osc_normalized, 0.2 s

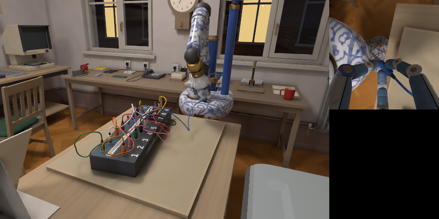R 323 85 118, -31 28 -91, 86 -33 -39, 13, tips 0 -21 147, 14 3 146, -10 1 144. Base. Camera 1405 236 478, -88 -31 -36, -33 94 1

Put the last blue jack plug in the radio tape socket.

[0.037, -0.096, 0.241, 0.061, -0.108, 0.073, 0.99, 0.000, 0.000, 0.000, 0.000, 0.000, 0.000, 0.000, 0.000, 0.000, 0.000, 0.000, 0.000]
